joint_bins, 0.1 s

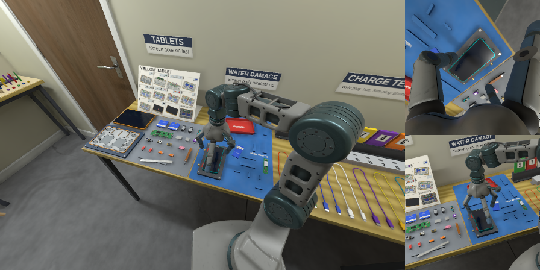R joints 42 -80 2 106 -1 72 -33, 439 95 114, -1 0 -100, 31 95 0, 94, tips 0 -54 158, 124 0 138, 0 59 158, -124 0 138. Torso joints 461. Base. Camera 21 161 632, 70 -2 -72, -3 -100 0

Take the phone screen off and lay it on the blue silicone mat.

128 129 129 129 128 126 127 139 128 130 128 128 128 128 128 128 128 128 128 128 128 128 128 128
